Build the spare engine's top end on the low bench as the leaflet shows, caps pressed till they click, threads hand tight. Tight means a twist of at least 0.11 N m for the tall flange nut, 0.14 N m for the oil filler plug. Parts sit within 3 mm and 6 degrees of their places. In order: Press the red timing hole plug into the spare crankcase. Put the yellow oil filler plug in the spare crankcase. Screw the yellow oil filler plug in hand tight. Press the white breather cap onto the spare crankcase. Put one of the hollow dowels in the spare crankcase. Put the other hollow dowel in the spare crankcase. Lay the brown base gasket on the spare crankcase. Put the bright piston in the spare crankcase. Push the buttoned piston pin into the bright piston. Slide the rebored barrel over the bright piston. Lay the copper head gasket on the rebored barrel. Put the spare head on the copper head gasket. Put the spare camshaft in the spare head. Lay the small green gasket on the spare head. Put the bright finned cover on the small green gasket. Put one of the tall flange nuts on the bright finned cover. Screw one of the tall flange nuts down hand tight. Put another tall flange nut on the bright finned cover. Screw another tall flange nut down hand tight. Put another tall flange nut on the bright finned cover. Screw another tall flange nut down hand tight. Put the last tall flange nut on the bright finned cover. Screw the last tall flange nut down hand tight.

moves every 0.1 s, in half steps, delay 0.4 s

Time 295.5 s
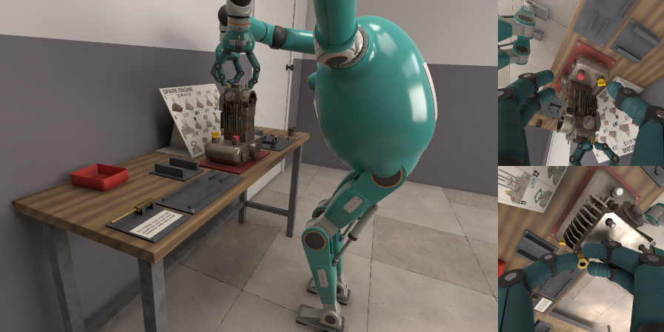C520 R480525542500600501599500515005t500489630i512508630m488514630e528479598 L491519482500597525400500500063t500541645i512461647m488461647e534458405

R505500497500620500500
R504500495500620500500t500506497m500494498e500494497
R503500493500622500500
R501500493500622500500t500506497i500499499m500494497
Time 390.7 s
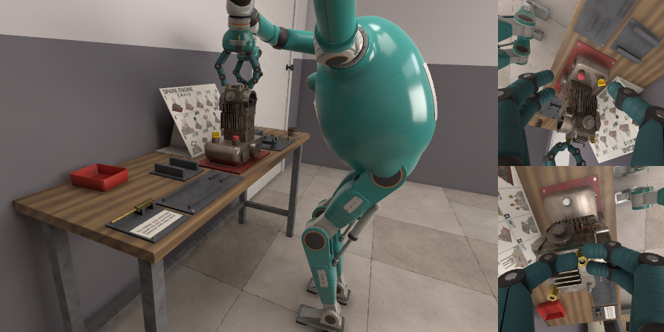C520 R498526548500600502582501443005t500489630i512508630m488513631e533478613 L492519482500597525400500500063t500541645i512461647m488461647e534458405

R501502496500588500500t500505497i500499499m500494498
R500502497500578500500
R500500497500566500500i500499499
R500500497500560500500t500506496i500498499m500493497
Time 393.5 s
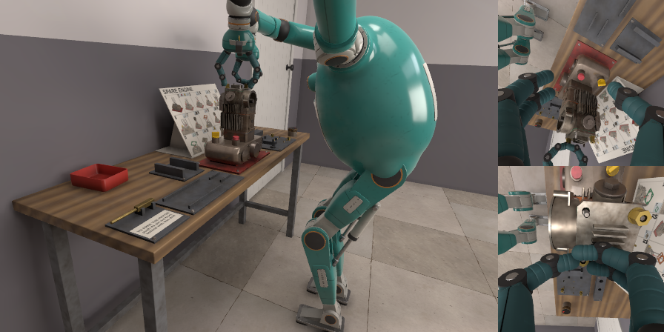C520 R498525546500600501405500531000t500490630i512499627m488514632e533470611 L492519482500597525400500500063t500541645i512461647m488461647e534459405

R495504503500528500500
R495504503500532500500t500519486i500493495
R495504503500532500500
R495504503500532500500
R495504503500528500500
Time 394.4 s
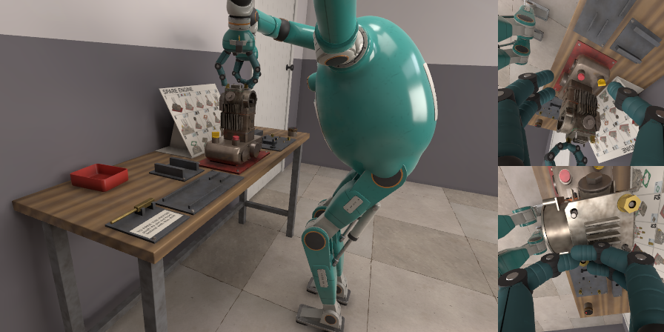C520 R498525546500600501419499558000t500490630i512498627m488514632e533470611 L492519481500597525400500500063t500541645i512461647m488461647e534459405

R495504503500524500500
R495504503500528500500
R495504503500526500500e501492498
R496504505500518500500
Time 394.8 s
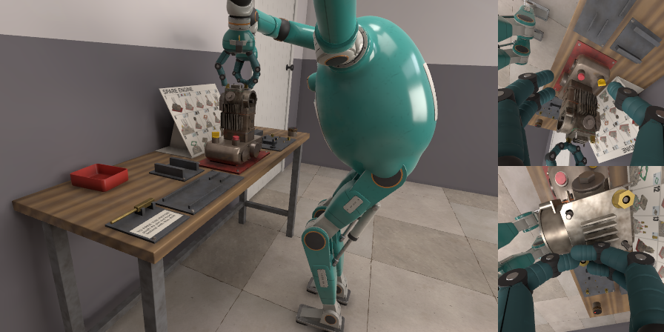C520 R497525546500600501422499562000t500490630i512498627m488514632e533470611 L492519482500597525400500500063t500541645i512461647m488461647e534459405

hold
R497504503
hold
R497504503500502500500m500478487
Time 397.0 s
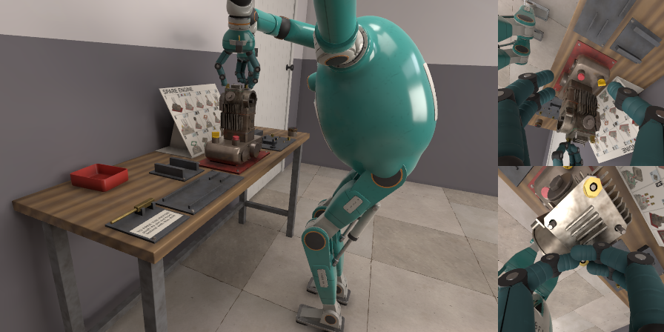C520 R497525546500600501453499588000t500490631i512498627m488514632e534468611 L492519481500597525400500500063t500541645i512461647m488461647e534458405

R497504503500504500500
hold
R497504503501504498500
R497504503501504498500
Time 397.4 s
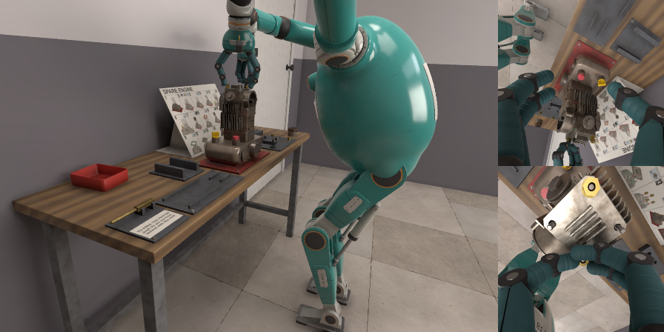C520 R497525546500600501455499589000t500490631i512498627m488514632e534468611 L492519481500597525400500500063t500541645i512461647m488461647e534458405

R497504503500504500500
R497504503500504500500
R497504503500504500500
R497504503500504500500
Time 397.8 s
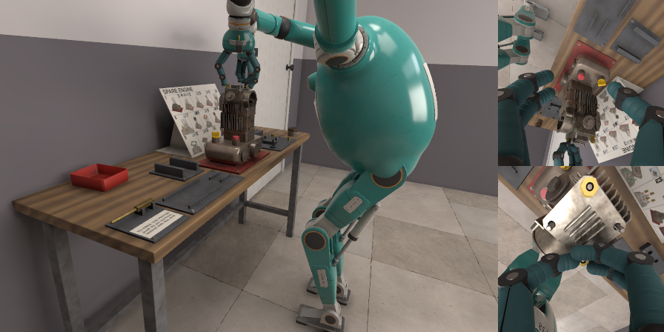C520 R497525546500600501457499590000t500490631i512498627m488514632e534468610 L492519481500597525400500500063t500541645i512461647m488461647e534458405

R497504503500504500500
R497504503500504500500
R497504503500504500500
R497504503500504500500
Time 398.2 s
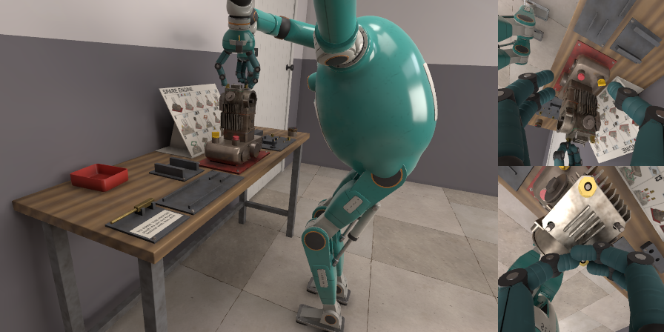C520 R497525546500600501459499591000t500490631i512498627m488514632e534468611 L492519481500597525400500500063t500541645i512461647m488461647e534458405

hold
hold
hold
hold
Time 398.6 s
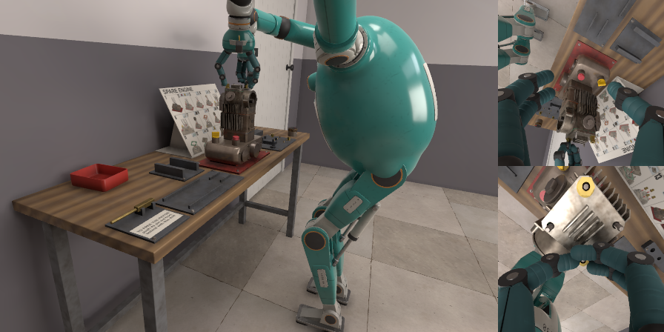C520 R497525546500600501461499592000t500490631i512498627m488514632e534468611 L492519481500597525400500500063t500541645i512461647m488461647e534458405

R497504503500502500500
hold
hold
R497504503501502498500
hold
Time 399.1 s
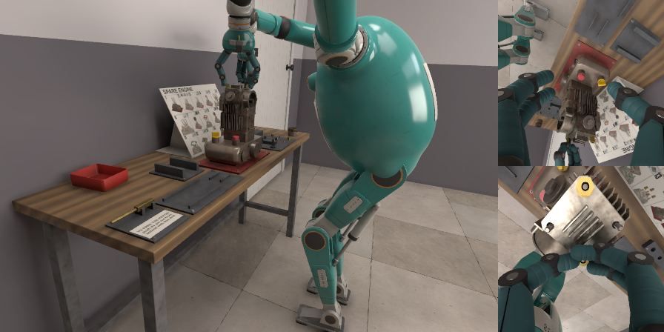C520 R497525546500600501461500592000t500490631i512498627m488514632e534468611 L492519481500597525400500500063t500541645i512461647m488461647e534458405

R497504503500504500500
Rm500478485
R497504503500504500500
hold
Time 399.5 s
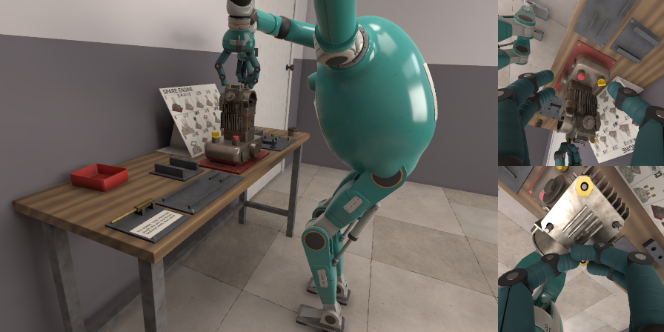C520 R497525546500600501462499593000t500490631i512498627m488514632e534468611 L492519481500597525400500500063t500541645i512461647m488461647e534458405

R497504503500504500500
hold
R497504503500504500500
hold
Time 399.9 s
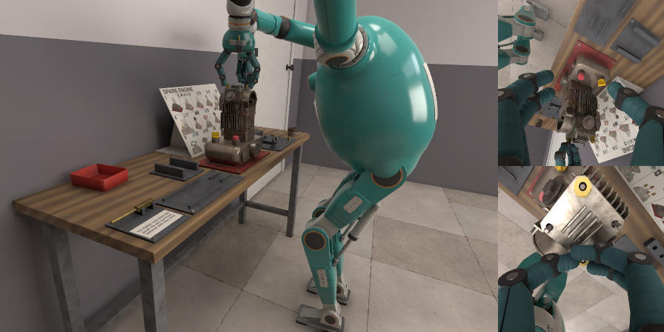C520 R497525546500600500464500593000t500490631i512498627m488514632e534468611 L492519481500597525400500500063t500541645i512461647m488461647e534458405

R497504503501504498500
hold
R497504503502504501500
hold
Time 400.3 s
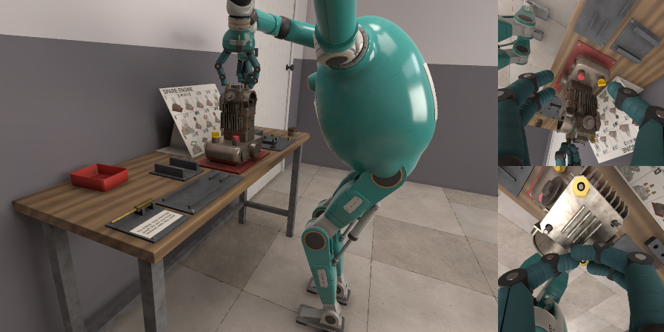C520 R497525546500600500466500594000t500490631i512498627m488514632e534468611 L492519481500597525400500500063t500541645i512461647m488461647e534458405

R497504503500504500500
hold
hold
hold
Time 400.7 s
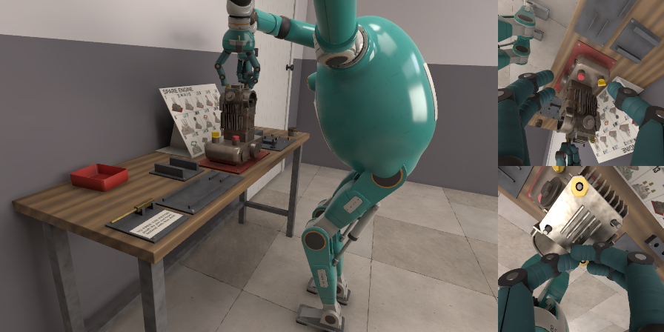C520 R497525546500600501468499595000t500490631i512498627m488514632e534467611 L492519481500597525400500500063t500541645i512461647m488461647e534458405

hold
hold
hold
hold
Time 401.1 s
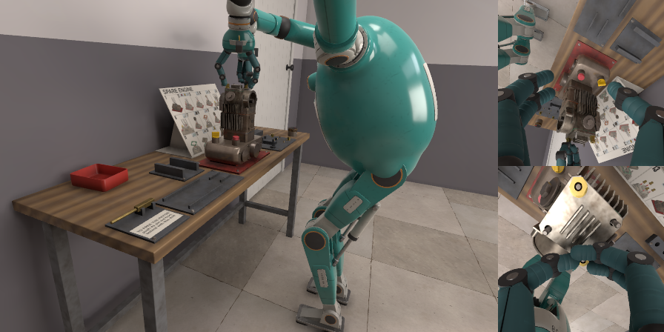C520 R497525546500600501469499595000t500490631i512498627m488514632e534468611 L492519481500597525400500500063t500541645i512461647m488461647e534458405

R497504503500502500500
R497504503500504500500
hold
R497504503501504498500
hold
R497504503500504500500
hold
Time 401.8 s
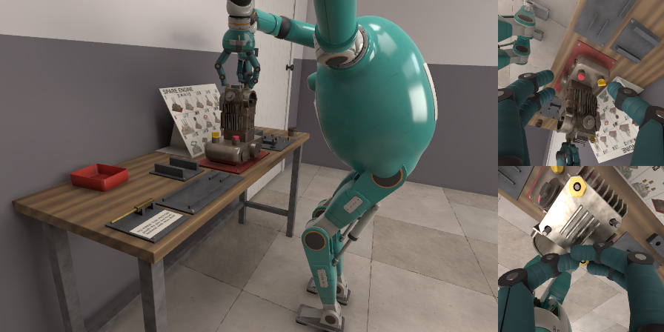C520 R497525546500600500470500595000t500490631i512498627m488514632e534468611 L492519481500597525400500500063t500541645i512461647m488461647e534458405

R497504503500504500500
hold
R497504503500504500500
hold
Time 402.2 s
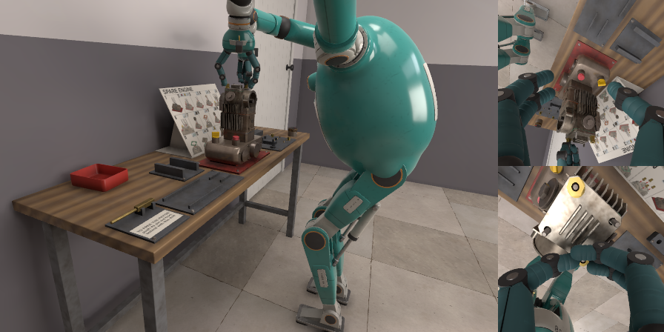C520 R497525546500600500472500596000t500490631i512498627m488514632e534468611 L492519481500597525400500500063t500541645i512461647m488461647e534458405

R497504503500504500500
hold
R497504503501504498500
hold
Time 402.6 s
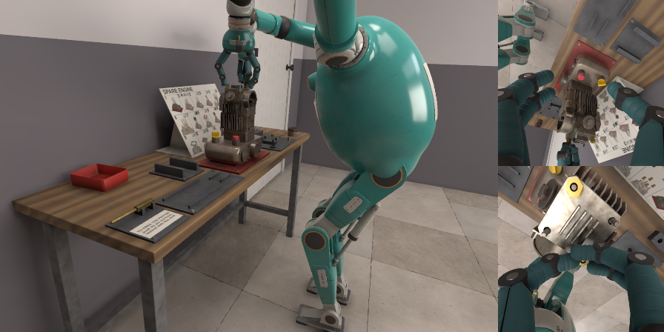C520 R497525546500600500474500596000t500490631i512498627m488514632e534467611 L492519481500597525400500500063t500541645i512461647m488461647e534458405

R497504503502504501500t500518487
hold
R497504503500502500500
hold
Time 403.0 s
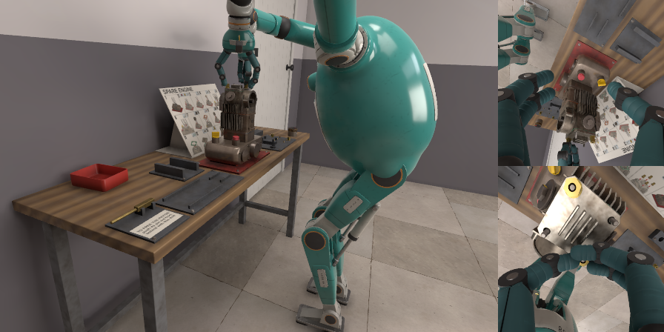C520 R497525546501600501475499597000t500490631i512498627m488514632e534467611 L492519481500597525400500500063t500541645i512461647m488461647e534458405

hold
hold
hold
hold
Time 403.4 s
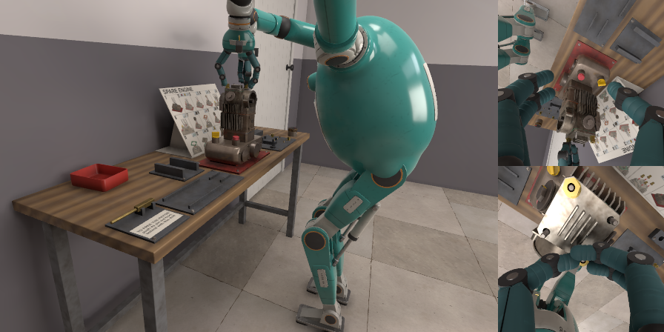C520 R497525546500600501476499597000t500490631i512498627m488514632e534467611 L492519481500597525400500500063t500541645i512461647m488461647e534458405

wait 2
R497504503500502500500
hold
R497504503500504500500
hold
R497504503501504498500
hold
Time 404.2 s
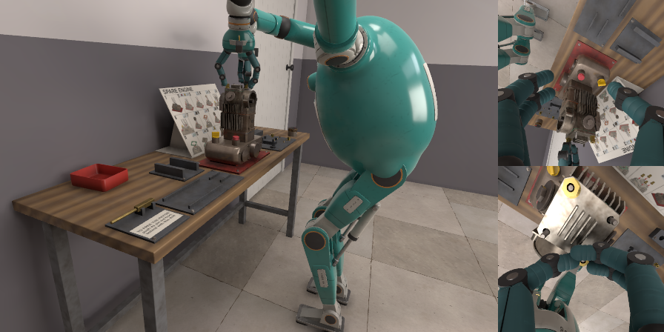C520 R497525546500600501477499597000t500490631i512498627m488513632e534467611 L492519481500597525400500500063t500541645i512461647m488461647e534458405

R497504503500504500500
hold
R499504504500504500500
hold
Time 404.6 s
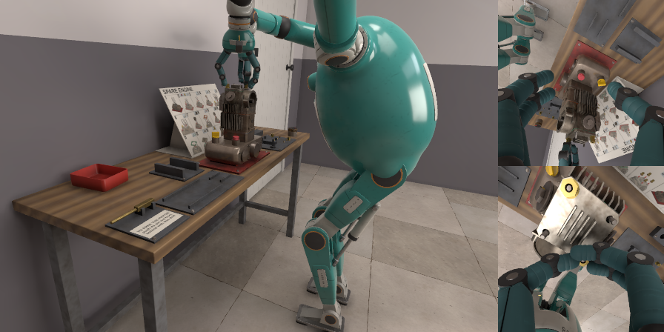C520 R497525546500600501479499598000t500490631i512498627m488514632e534467611 L492519481500597525400500500063t500541645i512461647m488461647e534458405

R497504503501504498500
hold
R497504503500504500500
hold
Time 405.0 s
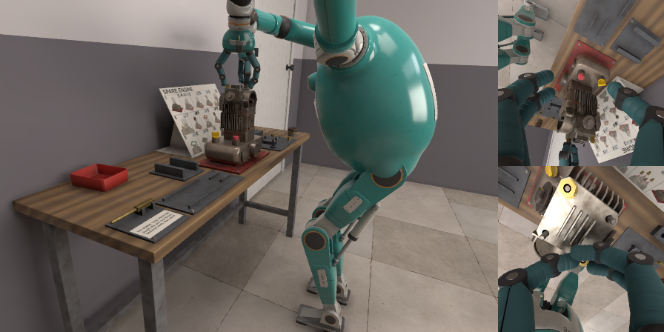C520 R497525546500600500481500598000t500490631i512498627m488513632e534467611 L492519481500597525400500500063t500541645i512461647m488461647e534458405

R499504504500504500500
hold
hold
hold
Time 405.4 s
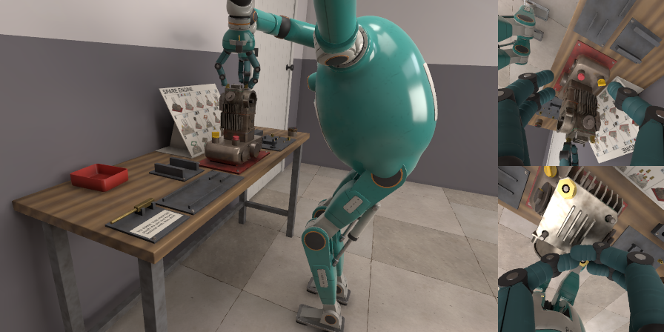C520 R497525546500600500483500598000t500490631i512498627m488514632e534467611 L492519481500597525400500500063t500541645i512461647m488461647e534458405

hold
hold
hold
hold
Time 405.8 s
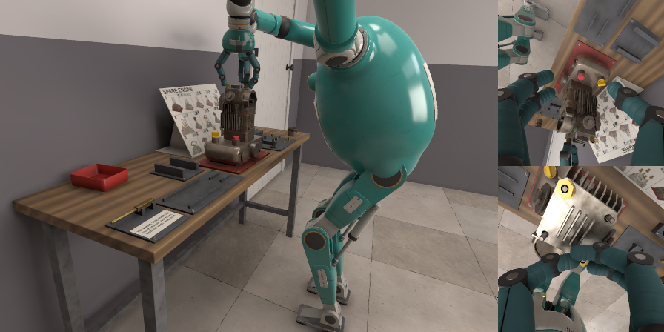C520 R497525546500600500484500599000t500490631i512498627m488513632e534467611 L492519481500597525400500500063t500541645i512461647m488461647e534458405

R497504503500502500500
R497504503500504500500
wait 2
R499504504501502498500
R499504504501504498500
hold
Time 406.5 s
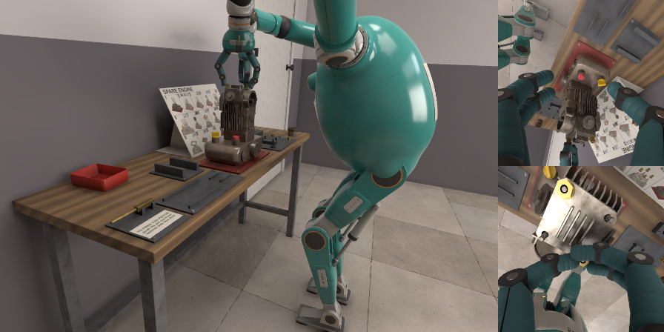C520 R497525546500600500485500599000t500490631i512498627m488513632e534467611 L492519481500597525400500500063t500541645i512461647m488461647e534458405

hold
R497504503500504500500
hold
hold
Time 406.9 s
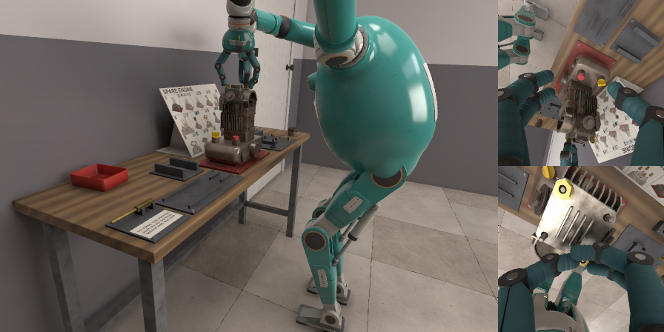C520 R497525546500600501486499599000t500490631i512498627m488513632e534467611 L492519481500597525400500500063t500541645i512461647m488461647e534458405

R499504504500502500500
R499504504500504500500
hold
hold
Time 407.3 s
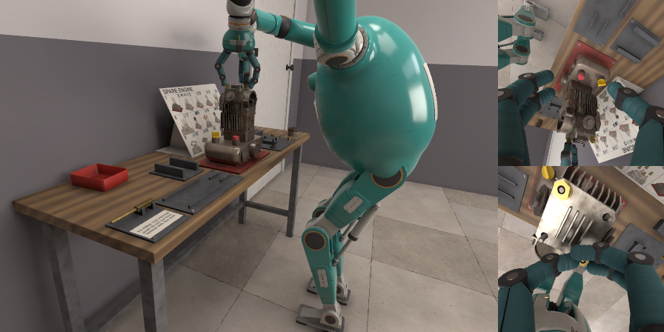C520 R497525546500600500488500599000t500490631i512498627m488513632e534467611 L492519481500597525400500500063t500541645i512461647m488461647e534458405

R497504503501504498500
hold
hold
hold
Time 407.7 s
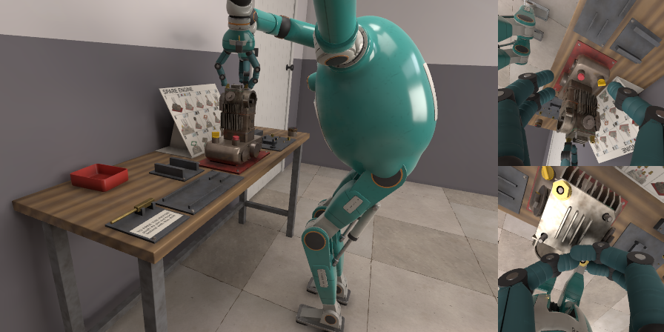C520 R497525546500600500489500599000t500490631i512498627m488513632e534467611 L492519481500597525400500500063t500541645i512461647m488461647e534458405

Rm500477484
hold
hold
hold
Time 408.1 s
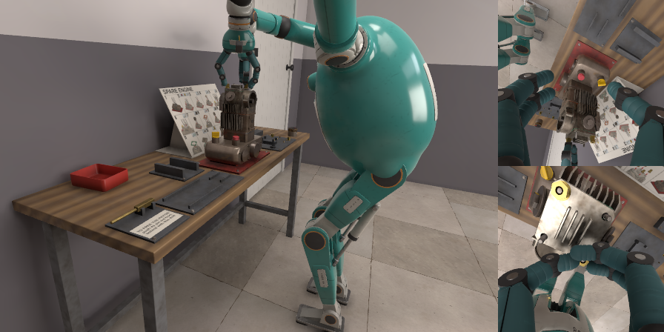C520 R497525546501600501490499600000t500490631i512498627m488513632e534467611 L492519481500597525400500500063t500541645i512461647m488461647e534458405

hold
R499504504502502501500
R499504504502504501500
R499504504500504500500
R499504504500504500500
R497504503500504500500
R497504503501504498500
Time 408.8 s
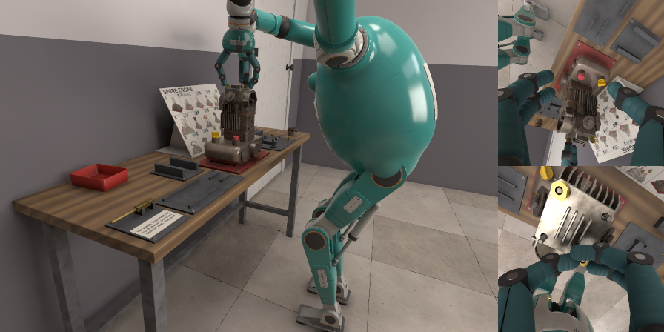C520 R497525546500600501491499600000t500490631i512498627m488513632e534467611 L492519481500597525400500500063t500541645i512461647m488461647e534458405

R499504504501504498500
R499504504500504500500
R499504504500504500500
R499504504500504500500
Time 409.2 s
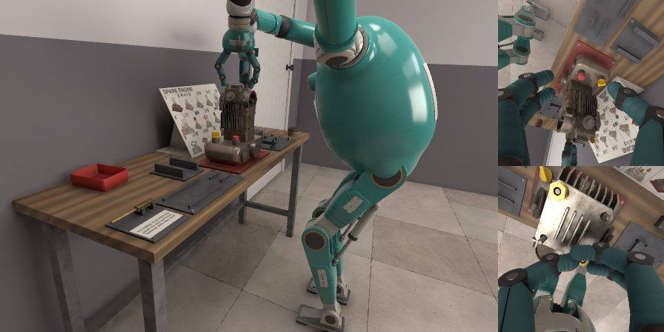C520 R497525546500600501493499600000t500490631i512498627m488513632e534467611 L492519481500597525400500500063t500541645i512461647m488461647e534458405

R499504504500504500500
R499504504501504498500e501492498
R499504504501504498500
R499504504500504500500
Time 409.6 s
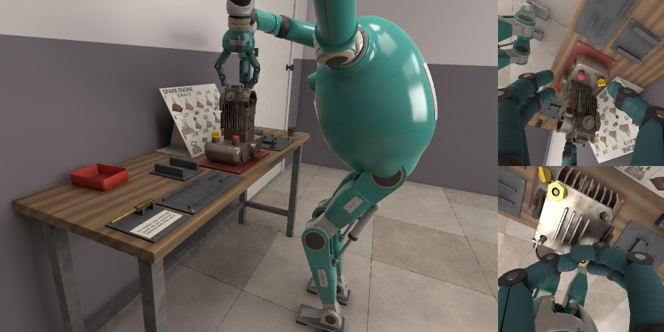C520 R497525547500600501495499600000t500490631i512498627m488513632e534467611 L492519481500597525400500500063t500541645i512461647m488461647e534458405

R499504504500506500500
hold
hold
hold
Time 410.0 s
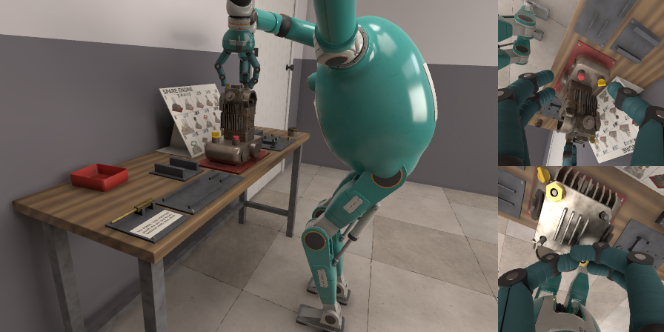C520 R497525547500600501497499600000t500490631i512498627m488514632e534466611 L492519481500597525400500500063t500541645i512461647m488461647e534459405

hold
hold
hold
hold
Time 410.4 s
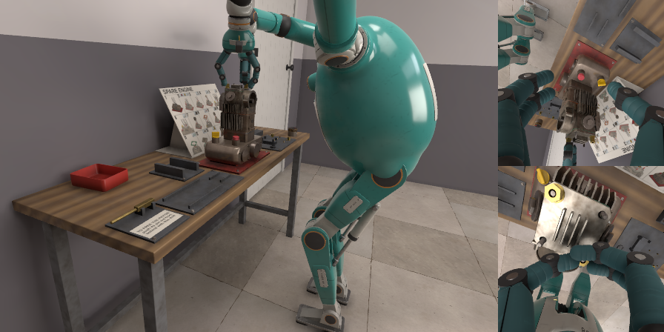C520 R497525547500600501499499600000t500490631i512498627m488514632e534466611 L492519481500597525400500500063t500541645i512461647m488461647e534459405

hold
R499504504500504500500
hold
hold
R499504504501502498500
